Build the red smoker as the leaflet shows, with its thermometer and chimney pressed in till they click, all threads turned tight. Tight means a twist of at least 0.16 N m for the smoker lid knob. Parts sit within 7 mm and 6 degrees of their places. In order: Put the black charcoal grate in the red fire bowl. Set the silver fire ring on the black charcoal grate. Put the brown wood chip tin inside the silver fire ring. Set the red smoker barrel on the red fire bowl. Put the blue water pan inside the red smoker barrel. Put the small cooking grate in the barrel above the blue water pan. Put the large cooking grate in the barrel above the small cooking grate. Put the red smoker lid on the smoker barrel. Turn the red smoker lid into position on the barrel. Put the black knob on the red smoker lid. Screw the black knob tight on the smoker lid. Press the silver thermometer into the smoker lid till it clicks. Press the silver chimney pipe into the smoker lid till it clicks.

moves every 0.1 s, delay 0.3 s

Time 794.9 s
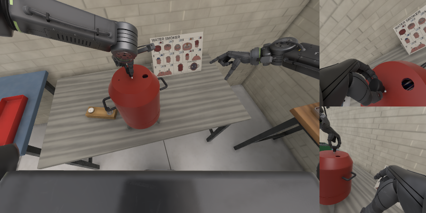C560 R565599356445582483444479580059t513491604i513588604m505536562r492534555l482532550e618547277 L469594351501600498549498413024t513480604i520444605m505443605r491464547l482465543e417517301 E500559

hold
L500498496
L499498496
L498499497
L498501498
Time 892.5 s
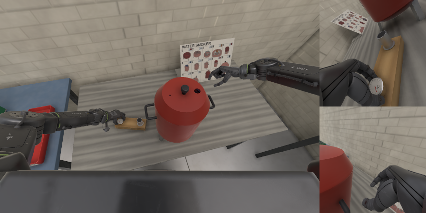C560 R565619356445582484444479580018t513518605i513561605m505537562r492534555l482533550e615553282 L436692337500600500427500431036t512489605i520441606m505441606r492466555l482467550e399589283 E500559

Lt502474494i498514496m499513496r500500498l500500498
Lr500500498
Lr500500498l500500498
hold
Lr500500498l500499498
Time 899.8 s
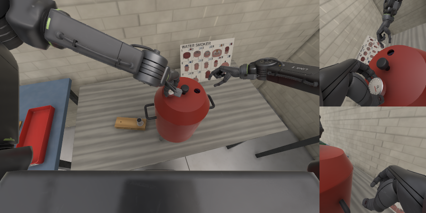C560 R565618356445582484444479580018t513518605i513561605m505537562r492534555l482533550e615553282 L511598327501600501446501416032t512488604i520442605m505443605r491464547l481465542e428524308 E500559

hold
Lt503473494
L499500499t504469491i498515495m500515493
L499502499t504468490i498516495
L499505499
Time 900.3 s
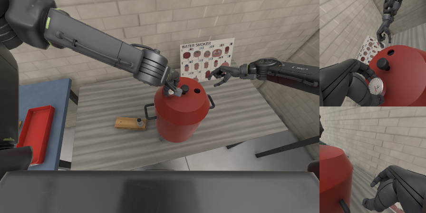C560 R565618356445582484444479580018t513518605i513561605m505537562r492534555l482533550e615553282 L510598327500600501446501416033t512488604i520442605m505443605r491464547l481465542e428523307 E500559

L499507498
L498508499
L498509499t503468491
L498508499
L499508498
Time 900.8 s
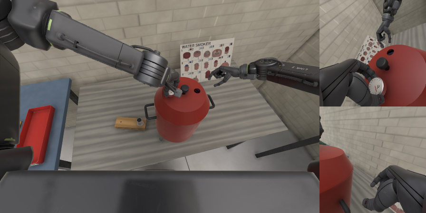C560 R565618356445582484444479580018t513518605i513561605m505537562r492534555l482533550e615553282 L511599327501600501446501416032t513488604i521442605m506443605r491464547l481465542e428525308 E500559

L499510498
L499511499
L498513499
L499499500500500500500
hold
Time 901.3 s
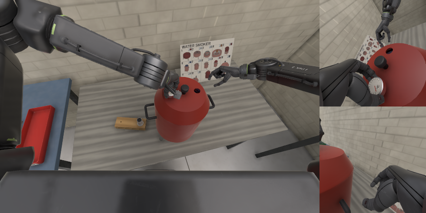C560 R565618356445582484444479580018t513518605i513561605m505537562r492534555l482533550e615553282 L511601327501600501446502416032t512488604i521443605m506443604r491464547l481465542e428526309 E500559

hold
hold
hold
hold
hold
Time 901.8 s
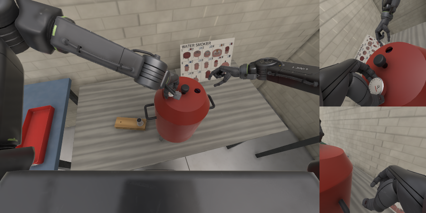C560 R565618356445582484444479580018t513518605i513561605m505537562r492534555l482533550e615553281 L510601327500600501446501416032t513488604i521442605m506443605r491464547l481465542e428526308 E500559

L499499499
hold
hold
hold
L499498498t502472493i498514496m498513495
Lt501488499i499506499m499506499
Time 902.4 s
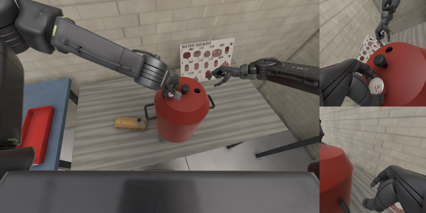C560 R565618356445582484444479580018t513518605i513561605m505537562r492534555l482533550e615553281 L511601327501600501446501416032t513488604i521442605m506443605r491464547l481465542e428527308 E500559

Lt500501500i500499500m501500500
Lt500501500i500499500m501499500
Lt500501499i500498499m501498499
Lt500501500i500498500m500498500
Lt500503500i500495500m500495500
Lt500506500i500489500m500489500r500501503l500500501
Li499489500m499488500r501503504l501502504
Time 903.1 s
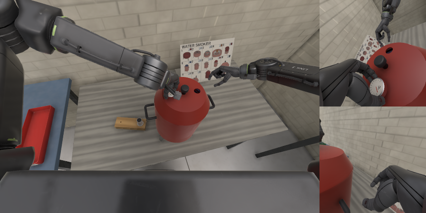C560 R565618356445582484444479580018t513518605i513561605m505537562r492534555l482533550e615553281 L511601327501600501446501416037t512490604i521440605m506441605r491464547l481465542e428526308 E500559

Lt500502500m499492500r500501506l500501503
Lt500499500r500500503l501501505
Lr500500502
Lr500500502l501501503
L499495499
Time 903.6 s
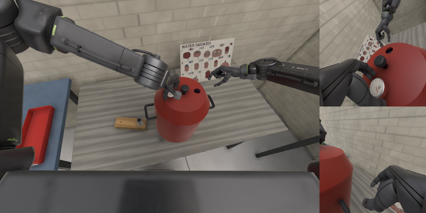C560 R565618356445582484444479580018t513518605i513561605m505537562r492534555l482533550e615553282 L511601327501600501446501416055t512496604i520428605m506428605r492467551l482467545e428526308 E500559

L498489498r500500502l500500501
L498482498r500500502
L498478498
L499481497499500500500
L499488495
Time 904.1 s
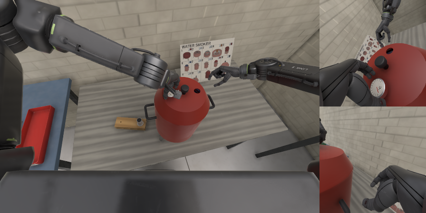C560 R565618356445582484444479580018t513518605i513561605m505537562r492534555l482533550e615553282 L510600327501600501446501416054t512494604i520428605m505428605r492466554l482467549e427526308 E500559

L498494495
hold
hold
Lt500497500i500502500m500502500
Lt500492500i500507500m500507500
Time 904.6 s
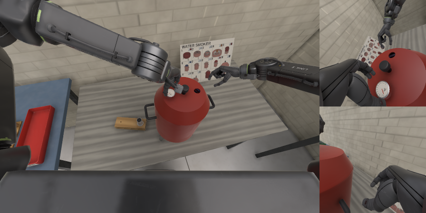C560 R565618356445582484444479580018t513518605i513561605m505537562r492534555l482533550e615553282 L510593326500600500446500416054t512494604i520428605m505428605r492466556l482467550e426522306 E500559

Lt500487500i500512500m500512500
Lt500488500i500512500m500512500
Lt500490500i500512500m500512500
Lt500491500i500512500m500512500
Lt500491500i500506500m500505500
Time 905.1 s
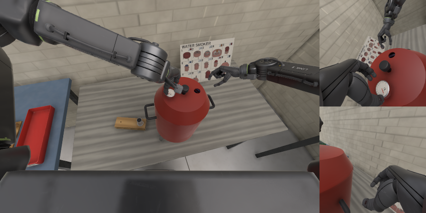C560 R565618356445582484444479580018t513518605i513561605m505537562r492534555l482533550e615553282 L510593326500600500446500416036t512485604i520437605m505437605r492466556l482467550e426522306 E500559

Lt500494500i500506500m500506500
Lm500503500
Lt501500500i500502500m500501500
Lt501494498i499504498m500504498r500500499
Lt500499500i500501500m500501500r500499500
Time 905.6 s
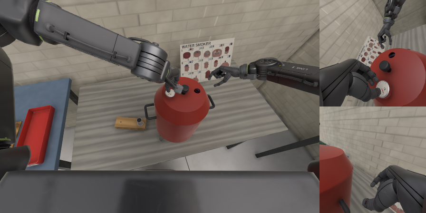C560 R565618356445582484444479580018t513518605i513561605m505537562r492534555l482533550e615553282 L510593326500600500446500416009t512472604i520451606m505450606r492466556l482467550e426522306 E500559

Lt500495499i500503499m500503499r500500499
Lt501490497i499505499m499505498r500500498l500500498
Lt500500501i500498500m500499500r500500501l500500501
Lm500497501r500500501l500500501
Lt499505502
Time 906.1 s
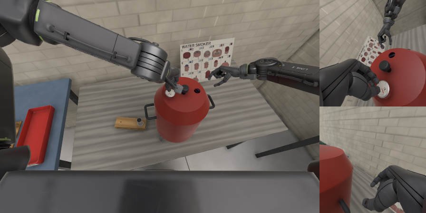C560 R565618356445582484444479580018t513518605i513561605m505537562r492534555l482533550e615553282 L510593326500600500446500416000t513466603i519455604m505454604r492466554l482467549e426522306 E500559

L499500499
L499502499
L499505499
L499506499
L499507499
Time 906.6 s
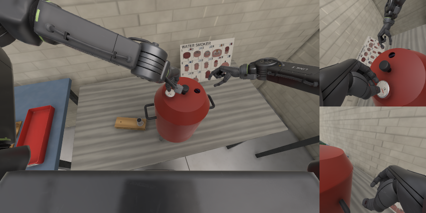C560 R565618356445582484444479580018t513518605i513561605m505537562r492534555l482533550e615553282 L510593326500600500446500416005t513469605i520451605m505452605r492466555l482467550e426522306 E500559

L499507499
L499507499
L499506499
L499506499e504500501
L499506499e504500501
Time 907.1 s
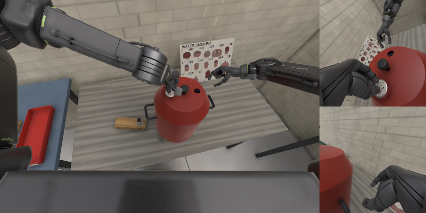C560 R565618356445582484444479580018t513518605i513561605m505537562r492534555l482533550e615553282 L510596326500600500446500416006t513470605i520451605m505451605r492466555l482467550e426523307 E500559

L499506499500500500500e502504502
L499507499e502505502
L499509499e502507503
L499511500
L499512500
